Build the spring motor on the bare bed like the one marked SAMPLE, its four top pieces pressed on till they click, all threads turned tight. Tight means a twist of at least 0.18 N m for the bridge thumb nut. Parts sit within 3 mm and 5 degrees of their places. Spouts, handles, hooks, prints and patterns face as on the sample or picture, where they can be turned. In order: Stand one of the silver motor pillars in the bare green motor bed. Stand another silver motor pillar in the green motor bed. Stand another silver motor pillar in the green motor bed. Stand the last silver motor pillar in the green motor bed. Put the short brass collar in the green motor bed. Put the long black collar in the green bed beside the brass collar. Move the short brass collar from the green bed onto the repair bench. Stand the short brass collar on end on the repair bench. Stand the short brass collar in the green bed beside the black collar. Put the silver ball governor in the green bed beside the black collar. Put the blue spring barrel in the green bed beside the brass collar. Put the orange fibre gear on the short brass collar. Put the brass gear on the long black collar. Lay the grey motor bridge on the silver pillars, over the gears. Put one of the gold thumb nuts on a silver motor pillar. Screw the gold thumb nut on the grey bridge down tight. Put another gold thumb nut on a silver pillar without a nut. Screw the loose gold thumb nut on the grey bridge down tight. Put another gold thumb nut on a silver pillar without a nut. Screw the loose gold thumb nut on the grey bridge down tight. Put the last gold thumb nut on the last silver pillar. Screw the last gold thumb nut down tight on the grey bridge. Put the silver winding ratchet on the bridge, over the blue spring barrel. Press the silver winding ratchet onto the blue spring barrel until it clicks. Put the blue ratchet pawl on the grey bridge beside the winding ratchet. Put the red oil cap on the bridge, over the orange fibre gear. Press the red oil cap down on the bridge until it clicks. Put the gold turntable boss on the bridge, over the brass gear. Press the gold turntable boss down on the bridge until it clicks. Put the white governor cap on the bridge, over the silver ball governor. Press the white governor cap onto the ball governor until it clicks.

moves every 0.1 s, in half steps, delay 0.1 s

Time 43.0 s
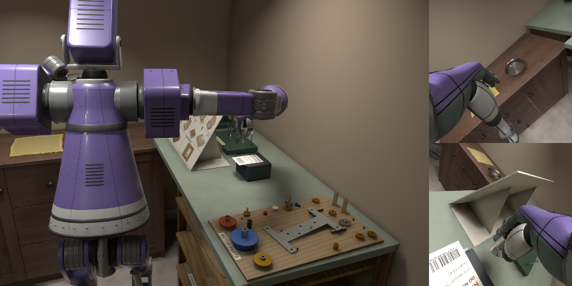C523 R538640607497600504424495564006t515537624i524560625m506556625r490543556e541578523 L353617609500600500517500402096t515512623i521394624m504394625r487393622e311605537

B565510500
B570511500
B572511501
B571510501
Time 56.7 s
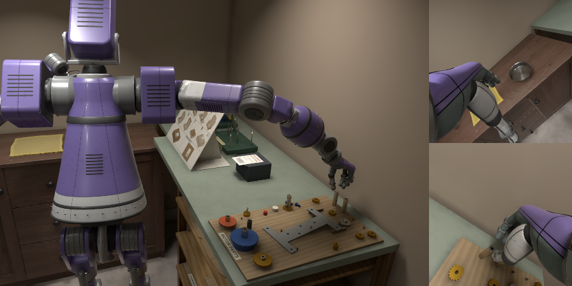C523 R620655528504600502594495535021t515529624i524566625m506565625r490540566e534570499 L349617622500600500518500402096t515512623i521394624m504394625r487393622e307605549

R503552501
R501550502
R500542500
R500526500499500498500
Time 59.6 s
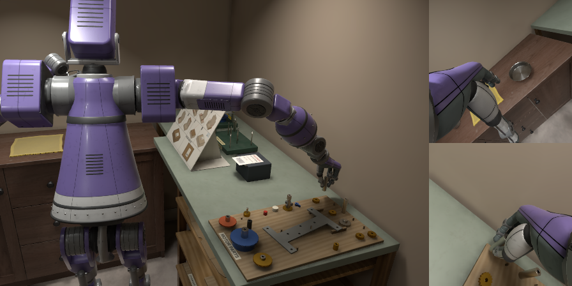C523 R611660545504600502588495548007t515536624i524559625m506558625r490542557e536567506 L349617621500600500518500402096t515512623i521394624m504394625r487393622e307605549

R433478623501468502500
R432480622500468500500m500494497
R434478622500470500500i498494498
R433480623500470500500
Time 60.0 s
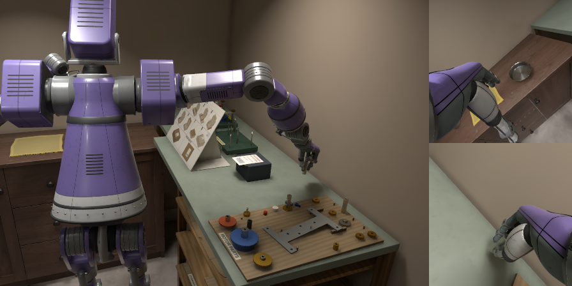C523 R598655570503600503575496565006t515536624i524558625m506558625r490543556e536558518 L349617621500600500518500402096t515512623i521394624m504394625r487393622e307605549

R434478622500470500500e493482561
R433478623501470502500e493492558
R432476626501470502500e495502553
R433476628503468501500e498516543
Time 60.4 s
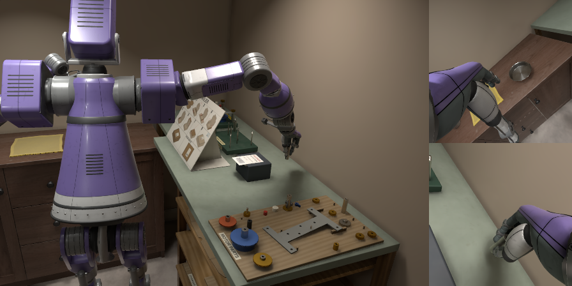C523 R584651595503600502560496580006t515536624i524558625m506558625r490543556e535554532 L349618622500600500518500402096t515512623i521394624m504394625r487393622e307605549

R435476627502468499500e501530537
R435478624502470499500e504546533
R432478626503470501500e506570534
R436478621503470501500e505614520
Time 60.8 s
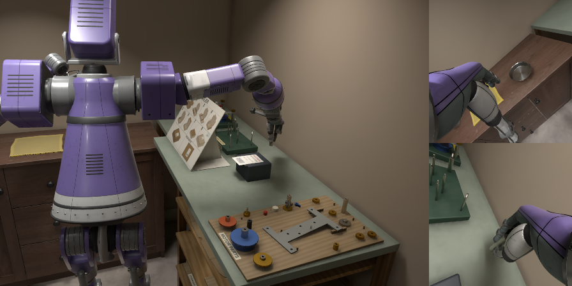C523 R570647621502600503541497591006t515536624i524558625m506558625r490543556e535560540 L349617622500600500518500402096t515512623i521394624m504394625r487393622e307605549

R443476614503472501500e495656531
R451476600503478501500e475652548
R461484578502482499500
R471490556502486499500
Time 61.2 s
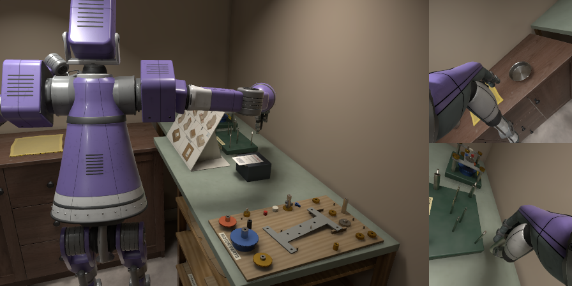C523 R559643643500600504523496597006t515536624i524558625m506558625r490543556e533587547 L349617621500600500518500402096t515512623i521394624m504394625r487393622e307605549

R480496533
R492500514
R498504504
R500506500500498500500
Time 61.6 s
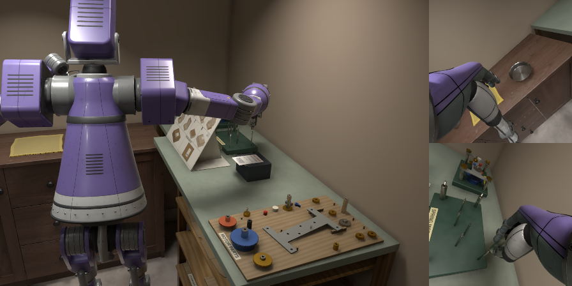C523 R554642651501600504517496599006t515536624i524558625m506558625r490543556e529594555 L349618622500600500518500402096t515512623i521394624m504394625r487393622e307604549

hold
hold
hold
hold
R502504499504500500500
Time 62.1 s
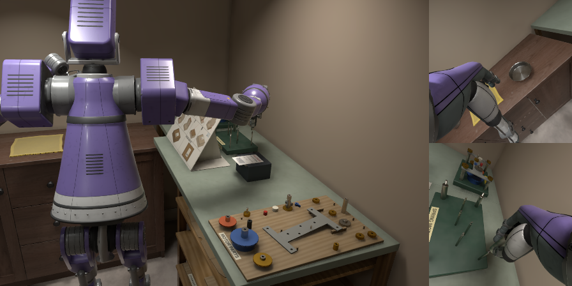C523 R554642651500600504516496599006t515536624i524558625m506558625r490543556e528594555 L349617622500600500518500402096t515512623i521394624m504394625r487393622e307604549

R501508497507500500500
R499510498
R500510500
R500512500
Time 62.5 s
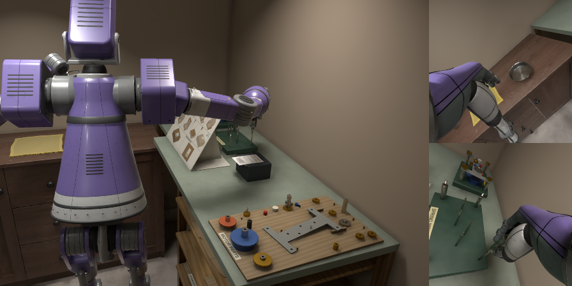C523 R554644651500600507516493598006t515536624i524558625m506558625r490543556e529594553 L349617622500600500518500402096t515512623i521394624m504394625r487393622e307605549

R500512500
hold
hold
R500500500
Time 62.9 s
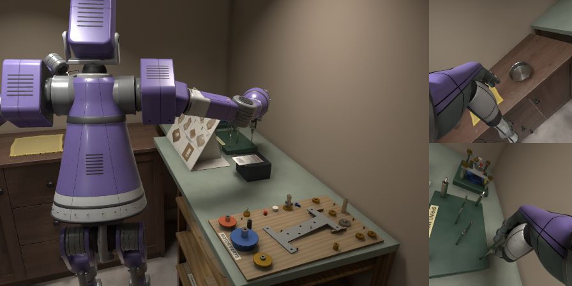C523 R554646651500600507516493598006t515536624i524558625m506558625r490543556e529595554 L349617622500600500518500402096t515512623i521394624m504394625r487393622e307605549

hold
R500502500
R500516500
R500532500
R500542500t498512496
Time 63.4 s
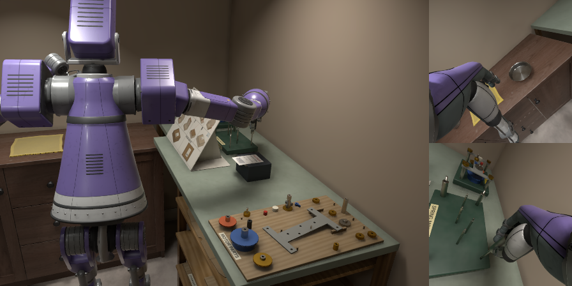C523 R554648651500600507516493598006t515536624i524558625m506558625r490543556e528596554 L349617622500600500518500402096t515512623i521394624m504394625r487393622e307604549

R500546500
R500546500
R500546500
R500540500
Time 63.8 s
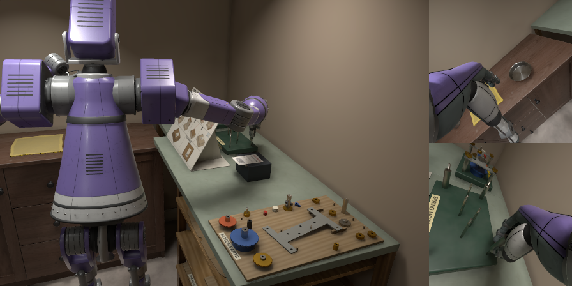C523 R554657651500600507516493598006t514536624i524558625m506558625r490543556e526600555 L349617622500600500518500402096t515512623i521394624m504394625r487393622e307604549

R500534500
R500520500
R500508500t500510497i499495498m500495498
Rt500507498i499496499m500496499
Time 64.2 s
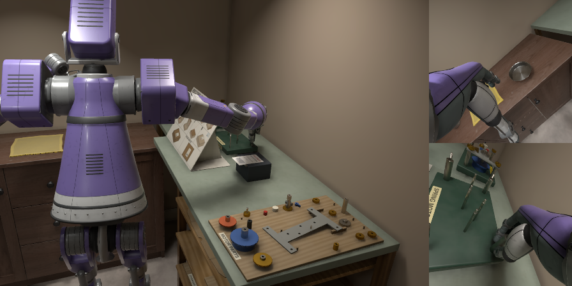C523 R554663651500600507516493598006t514536624i524558625m506558625r490543556e524604557 L349617622500600500518500402096t515512623i521394624m504394625r487393622e307605549

hold
Rt500506498i499497499m500497499
Rt500502499i500499499m500499499
Rt500499500i500500499m500500499
Rt500499500i500501500m500501500
Rt500498500i500502500m500502500
Rt500498500i500503500m500503500
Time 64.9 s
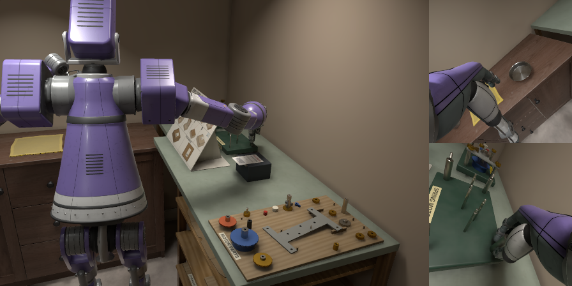C523 R554663651500600507516493598009t514535624i524560625m507559625r490543556e524604557 L349617622500600500518500402096t515512623i521394624m504394625r487393622e307605549

Rt500495500i500505500m500506500r500499502
Rt501496500r500499505
Ri500502500m500503500r500499505
Rr500499505
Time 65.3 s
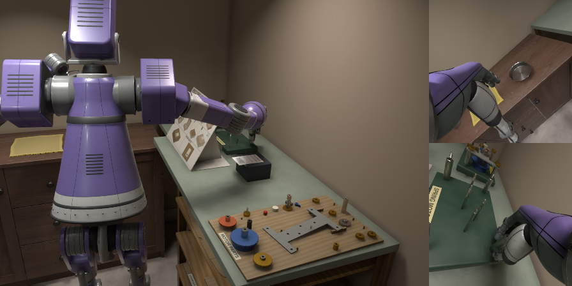C523 R554663651500600507516493598017t514531624i524564625m507563625r490542557e524604557 L349617622500600500518500402096t515512623i521394624m504394625r487393622e307605549

R500496500t501499500r500499505
R500480500r500499505
R501456497r500499503
R505426492
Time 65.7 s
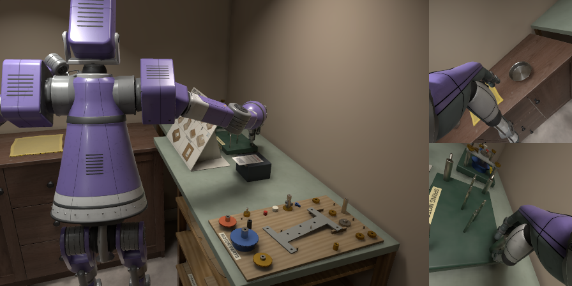C523 R554662651500600507516493598020t515529624i524565625m507565625r490541564e525603556 L349617622500600500518500402096t515512623i521394624m504394625r487393622e307605549

R512408478500502500500
R530416449502508499500e551400438
R539444422500514500500e549346430
R548474398499518503500e531318448
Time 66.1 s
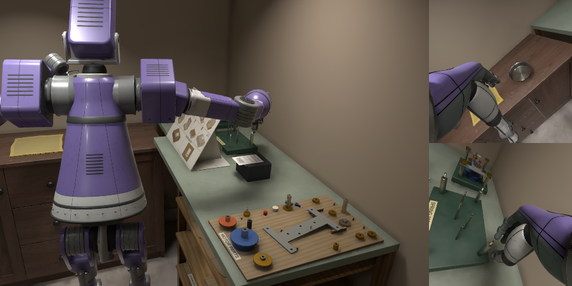C523 R557646647501600508518492598021t515529624i524565625m507565625r490540566e532591549 L349617622500600500518500402096t515512623i521394624m504394625r487393622e307605549

R559498386499520503500
R561510385498520501500
R565510385500522500500
R564510386501520502500
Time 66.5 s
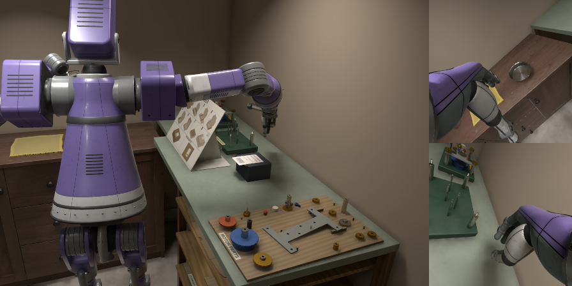C523 R568643625502600507531492595021t515529624i524565625m507565625r490540566e535561539 L349617622500600500518500402096t515512623i521394624m504394625r487393622e307605549

R562512382498520501500
R555514391498518501500
R552516400498516501500
R536524429498512501500i500501500
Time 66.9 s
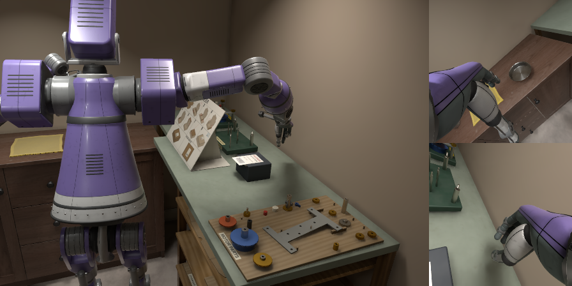C523 R581645602503600508544491589021t515529624i524565625m507565625r490540566e536557526 L349617621500600500518500402096t515512623i521394624m504394625r487393622e307605549

R521530461
R508524486
hold
hold
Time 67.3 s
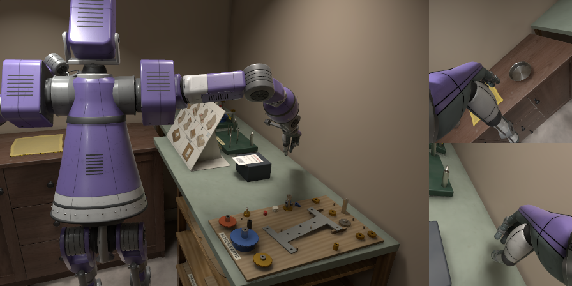C523 R586650592503600508549492587021t515529624i524566625m507565625r490540566e537561520 L349617621500600500518500402096t515512623i521394624m504394625r487393622e307605549

R500500500
B500500499
B495499490
B485496474
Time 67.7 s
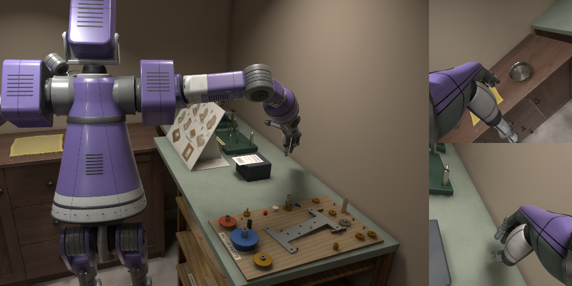C523 R586650592503600507549492587021t515529624i524566625m507565625r490540566e537561520 L349617622500600500518500402096t515512623i521394624m504394625r487393622e307605549

B475494456
B470494446
B471494447
B478495460
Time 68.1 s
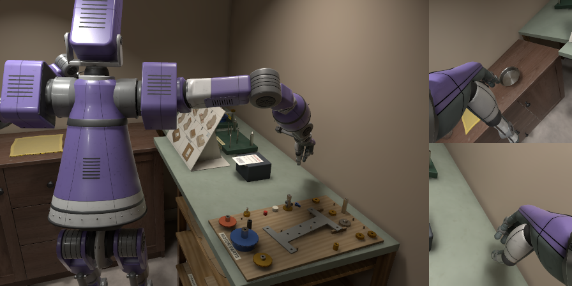C523 R597651565504600507558493581021t515529624i524566625m507565625r490540566e541561499 L365617620500600500507500400096t515512623i521394624m504394625r487393622e315605552

B489497479
hold
hold
hold
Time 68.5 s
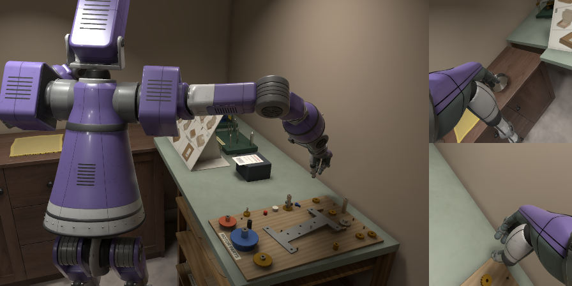C523 R604650545504600507564492577021t515529624i524566625m507565625r490540566e542561483 L376617617500600500500500400096t515512623i521394624m504394625r487393622e322605554

hold
hold
hold
hold
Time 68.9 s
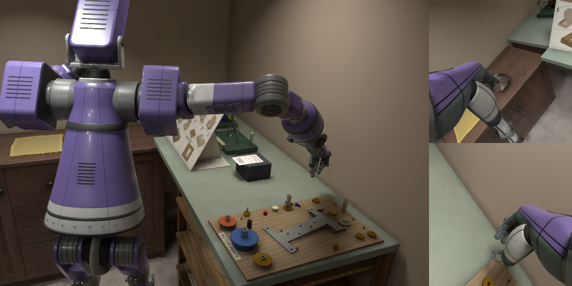C523 R603650546504600507563492577021t515529624i524566625m507565625r490540566e542561484 L375617618500600500500500400096t515512623i521394624m504394625r487393622e321605554

R509502488500508500500
R522502470500520500500
R537504449498536501500
R547506436498546501500
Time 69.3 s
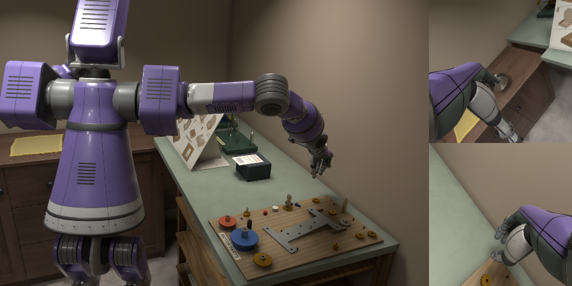C523 R605651544504600506568492573021t515529624i524566625m507565625r490540566e542560485 L375617618500600500500500400096t515512623i521394624m504394625r487393622e321605554

R558508422497554502500
R562508417497558502500
R559508420498556501500
R550506432498548501500
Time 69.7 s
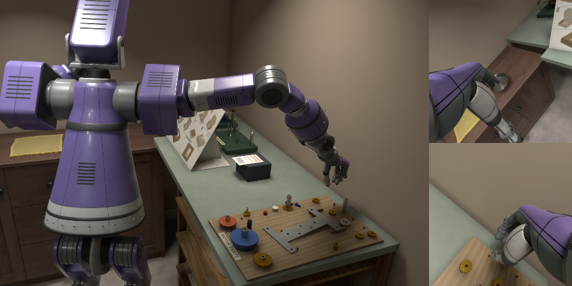C523 R616652529504600503590495544021t515529624i524566625m507565625r490540566e543556493 L375617618500600500500500400096t515512623i521394624m504394625r487393622e321605554

R537504449498536501500e506514525
R522502468497522499500
R511502484499510498500
hold
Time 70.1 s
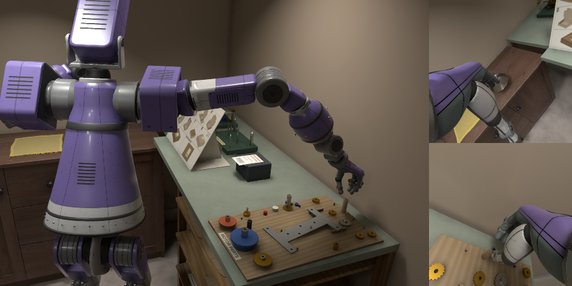C523 R624653518504600501598496519021t515529624i524566625m507565625r490540566e543558498 L375617618500600500500500400096t515512623i521394624m504394625r487393622e321605554

hold
hold
R501520502
R501540502501500502500
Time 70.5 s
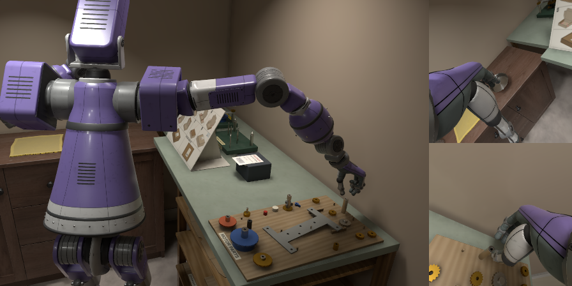C523 R625653517505600501598495518021t515529624i524566625m507565625r490540566e544558499 L375617618500600500500500400096t515512623i521394624m504394625r487393622e321605554

R499554503
R501552502
R500550500
R500542500
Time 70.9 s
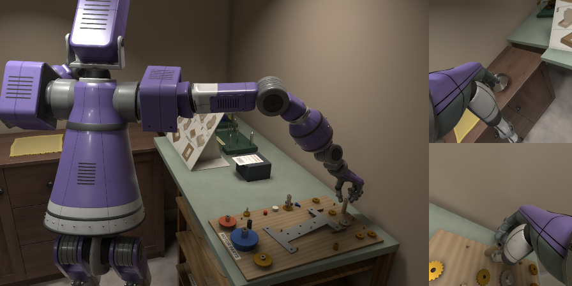C523 R625662518504600501598496518021t515529624i524566625m507565625r490540566e545566499 L375617618500600500500500400096t515512623i521394624m504394625r487393622e321605554

R500524500
hold
hold
Rt500502500i500498500m500498500
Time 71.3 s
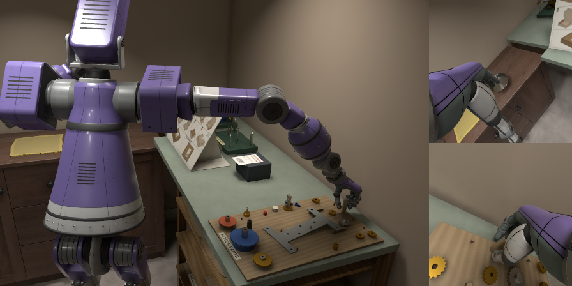C523 R625668518504600501598496518021t515529624i524566625m507565625r490540566e545572500 L375617618500600500500500400096t515512623i521394624m504394625r487393622e321605554

Rt500504500i500496500m500495500
hold
Rt500503500i500496500m500495500
Rt500503500i500496500m500495500
Rt500503500i500496500m500495500
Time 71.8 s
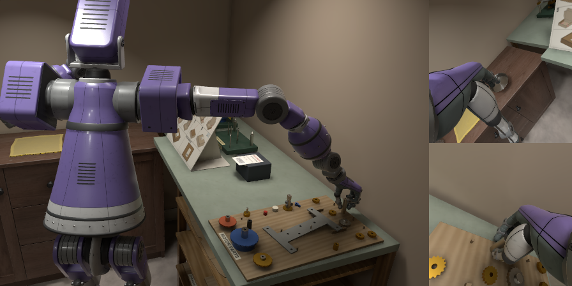C523 R625668518504600501598496518013t515533624i524562625m507560625r490540566e545572500 L375617618500600500500500400096t515512623i521394624m504394625r487393622e321605554

Rt500503500i500496500m500500499
Rt499499500i500496500m500501499
Rt500501500i499500500m500498499
Rt500506498i499498499m499494498
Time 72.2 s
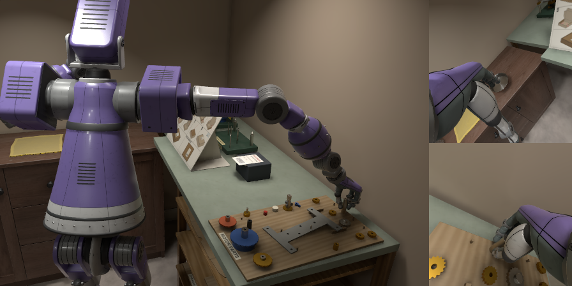C523 R625668518504600501598496518010t515534624i524558626m507560625r490540566e545571500 L375617618500600500500500400096t515512623i521394624m504394625r487393622e321605554

Rt501511497i499496498m499492498r500500497
hold
Rm500495498r500500497
Rr500500497
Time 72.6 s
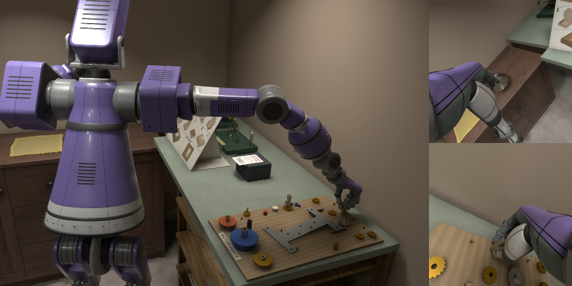C523 R625668518504600501598496518007t515535624i524557625m506557625r490540564e545572500 L375617618500600500500500400096t515512623i521394624m504394625r487393622e321605554

Rm500495498
Rr500500497
hold
R500496500t500509497r500501497
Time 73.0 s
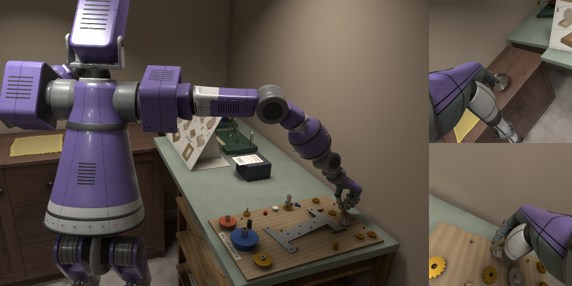C523 R625668518504600501598496518007t515535624i524557625m506557625r490540560e545572500 L375617618500600500500500400096t515512623i521394624m504394625r487393622e321605554

R500478500
R497456502500498500500
R484440517500486500500m500494497r500501498
R470440535500472500500t500510497i499495498
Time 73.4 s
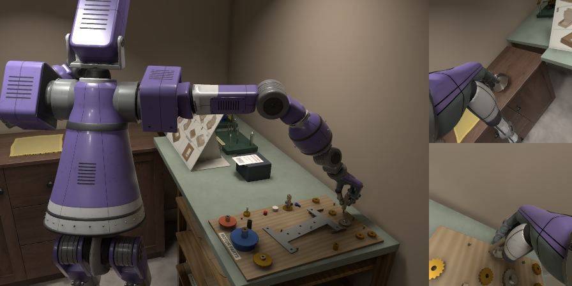C523 R625664518504600501598496518007t515535624i524557625m506557626r490541558e545568499 L375617618500600500500500400096t515512623i521394624m504394625r487393622e321605554

R456456550498456501500t501511496m500493497r500501499
R446472561498444501500t501513496i498494498m499493497r500501499
R442484566499440503500
R440484570499438503500
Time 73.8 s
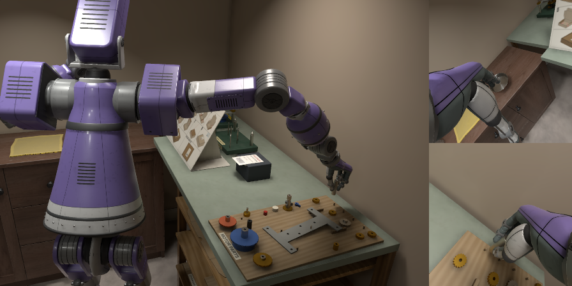C523 R615654528504600501587496549006t515536624i524557625m506557625r490543556e543559491 L375617618500600500500500400096t515512623i521394624m504394625r487393622e321605554

R438484571498438501500
R438482571498436501500
R441484569499438503500
R441484569499440503500
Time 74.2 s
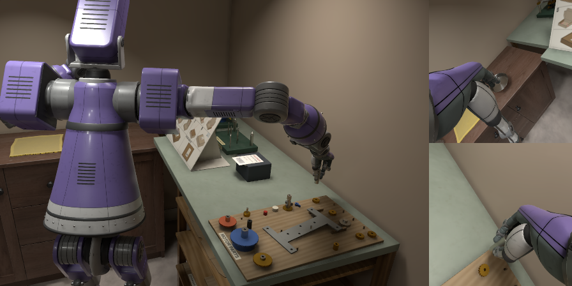C523 R602651542502600501557498582006t515536624i523557625m506557625r490543555e542565480 L375617618500600500500500400096t515512623i521394624m504394625r487393622e321605554

R440484567499440503500
R440484567498438501500
R440484570498438501500
R440484570498442501500
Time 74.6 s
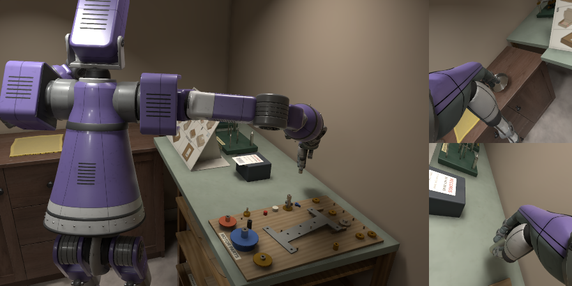C523 R590648556501600500518500598006t515536624i523557625m506557625r490543555e542571480 L375617618500600500500500400096t515512623i521394624m504394625r487393622e321605554

R433482578501446502500
R426482583501454502500
R417482591501460502500t500512496m500492496
R412480598501462502500
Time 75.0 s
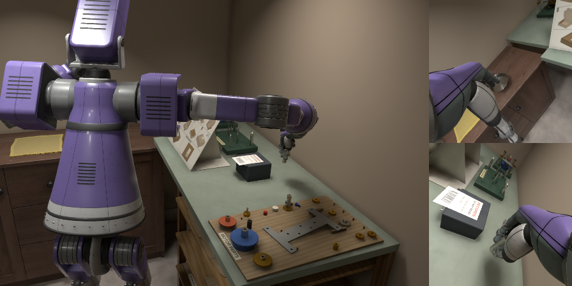C523 R576644572500600500481500598006t515536624i523557625m506557625r490543555e544574489 L375617618500600500500500400096t515512623i521394624m504394625r487393622e321605554

R414478597504466502500
R412476601504466502500
R412478598503466501500
R414478597503466501500
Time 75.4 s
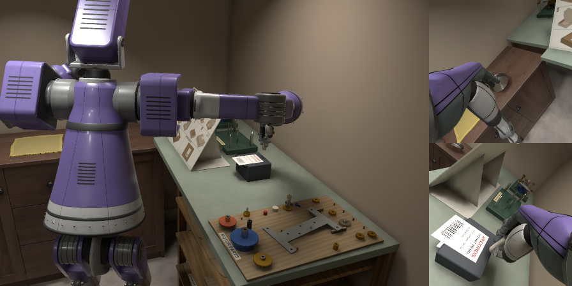C523 R558640592499600502457498590006t515536624i523557625m506557625r490543555e545576502 L375617618500600500500500400096t515512623i521394624m504394625r487393622e321605554

R418480592503468501500
R423484585501470502500
R445502560501478502500
R470518535501488502500
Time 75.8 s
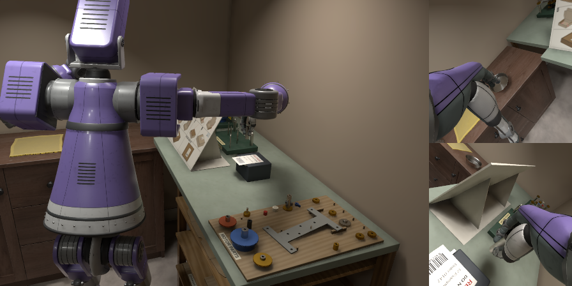C523 R541637610498600502439497579006t515536624i523557625m506557625r490543555e543577520 L375617618500600500500500400096t515512623i521394624m504394625r487393622e321605554

R489518513
hold
R501500497502500499500
hold
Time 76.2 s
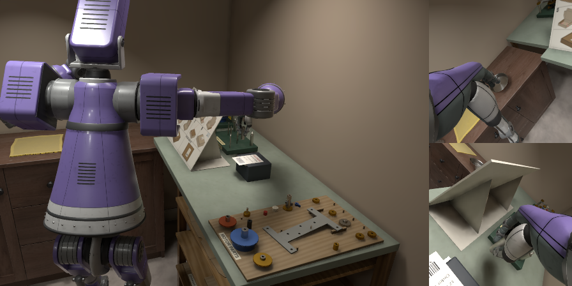C523 R539639613497600503436496577006t515536624i523557625m506557625r490543555e541579526 L375617618500600500500500400096t515512623i521394624m504394625r487393622e321605554

hold
B501500500
B509503500
B523509501
